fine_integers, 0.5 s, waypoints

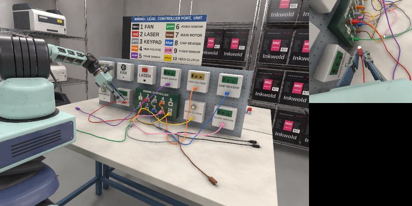R 624 155 100, 27 -65 -71, -93 -37 -1, 15. Base. Camera -257 -544 369, 85 46 -24, 49 -87 7
62417,15495,10034,21305,-14460,8777,1488,0,0,0

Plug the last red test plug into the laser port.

59496,10912,17087,25678,-8252,10743,6,18,-1,1
